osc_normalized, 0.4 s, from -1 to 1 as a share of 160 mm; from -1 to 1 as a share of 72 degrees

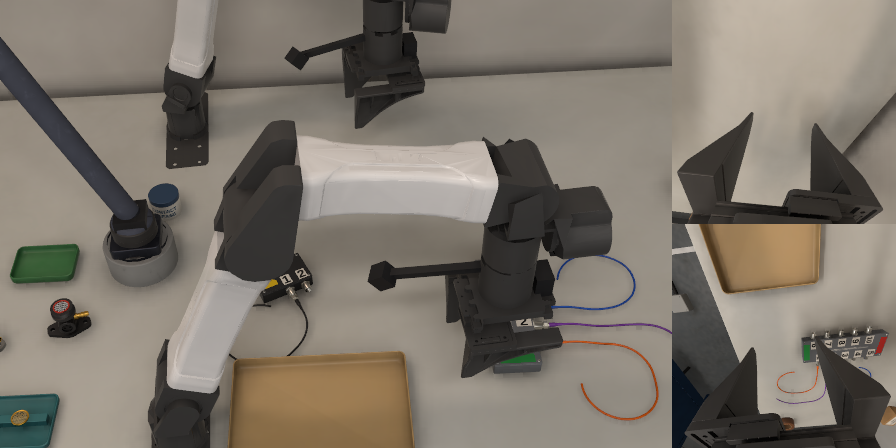R 397 -294 118, 0 2 -100, -2 100 2, 75. L 333 186 101, -1 1 -100, -7 100 1, 75. Camera 226 -893 931, 4 71 -71, 99 -11 -4

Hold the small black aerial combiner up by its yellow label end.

[0.000, 0.000, 0.000, 0.000, 0.000, 0.000, -1.00, -0.263, -0.464, -0.029, 0.007, -0.012, 0.048, -1.00]
